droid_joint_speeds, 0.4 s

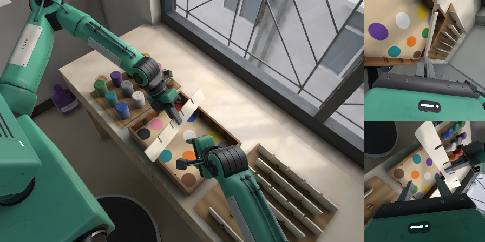R joints 98 62 -86 131 107 -60 -91, 449 -135 240, 11 59 -80, 33 74 59, 62. L joints 111 38 -110 118 107 -37 89, 509 2 200, 9 -63 -77, 25 -73 63, 5. Torso joints 568. Base. Camera 191 -337 935, 38 38 -85, 73 -68 2

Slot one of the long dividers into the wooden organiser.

[0.04, 0.09, -0.08, -0.23, -0.10, -0.30, 0.33, 0.49, 0.29, -0.22, -0.24, 0.07, -0.28, -0.05, 1.07, 1.00, -0.002, 0.000, 0.000, 0.000]
